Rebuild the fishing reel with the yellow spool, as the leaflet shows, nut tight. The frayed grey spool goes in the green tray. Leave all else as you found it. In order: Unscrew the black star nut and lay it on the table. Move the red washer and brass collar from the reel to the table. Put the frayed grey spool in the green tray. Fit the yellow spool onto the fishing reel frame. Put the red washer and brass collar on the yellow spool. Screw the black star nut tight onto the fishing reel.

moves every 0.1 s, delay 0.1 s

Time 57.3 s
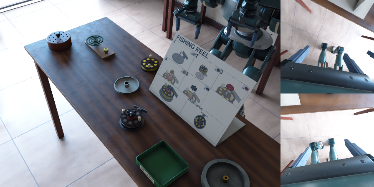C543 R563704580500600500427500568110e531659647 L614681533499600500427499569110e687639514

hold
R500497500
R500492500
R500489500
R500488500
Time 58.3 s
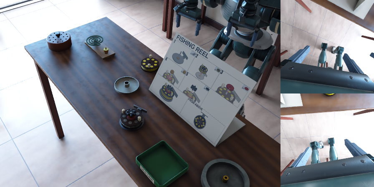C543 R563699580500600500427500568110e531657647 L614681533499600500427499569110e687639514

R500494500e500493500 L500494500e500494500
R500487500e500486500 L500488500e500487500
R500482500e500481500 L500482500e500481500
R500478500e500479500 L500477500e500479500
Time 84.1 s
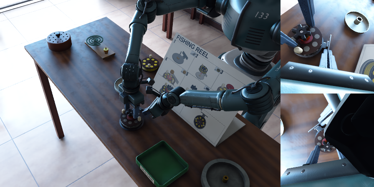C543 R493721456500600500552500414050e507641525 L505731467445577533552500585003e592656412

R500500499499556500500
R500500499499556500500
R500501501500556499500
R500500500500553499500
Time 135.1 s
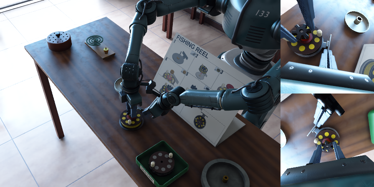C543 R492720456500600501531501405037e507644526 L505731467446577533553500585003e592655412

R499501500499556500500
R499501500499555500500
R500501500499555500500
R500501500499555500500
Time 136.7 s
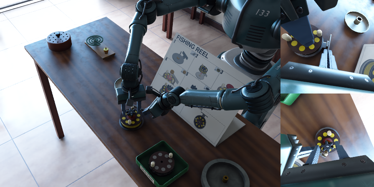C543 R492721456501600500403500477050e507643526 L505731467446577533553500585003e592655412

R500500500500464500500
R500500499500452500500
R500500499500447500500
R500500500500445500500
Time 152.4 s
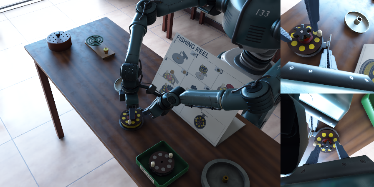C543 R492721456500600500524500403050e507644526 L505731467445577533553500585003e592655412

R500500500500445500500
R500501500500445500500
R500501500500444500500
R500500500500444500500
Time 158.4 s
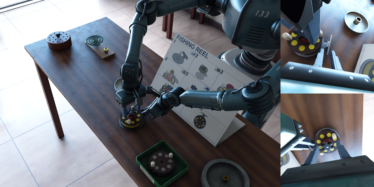C543 R492721456500600500418500442055e507644526 L505731467446577534553499585023e592655412

R500494500 L502496498
R500486500 L506491496
R500473500 L511483493
R500463500 L515476491
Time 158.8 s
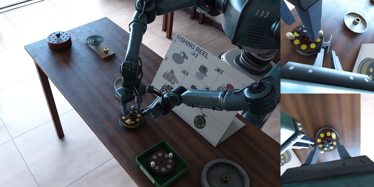C543 R492717456500600500418500442055e507642527 L507728466446577534553499585023e593654410

R500457500e497475505 L518470489
R500459500 L519467489
R500469500 L518467489
R500481500 L515471491
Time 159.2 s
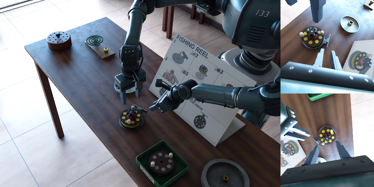C543 R492699456500600500418500442055e506633529 L515715461445576534553500585023e599646402

R500491500 L511479494
L507487496
L503494498
hold
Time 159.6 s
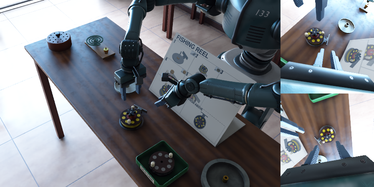C543 R492696456500600500418500442055e506630529 L519707459445577534553500585023e605639397

hold
hold
hold
hold
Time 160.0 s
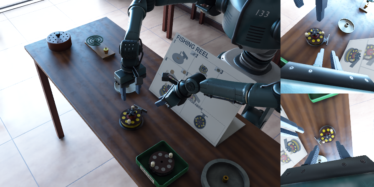C543 R492696456500600500418500442055e506630529 L519707459446577534553500585023e605639397

hold
hold
hold
hold
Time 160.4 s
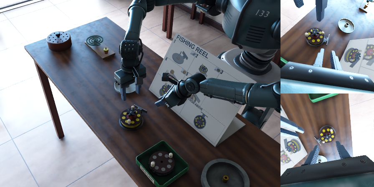C543 R492696456500600500418500442055e506630529 L519707459446577534553500585023e605639397

done
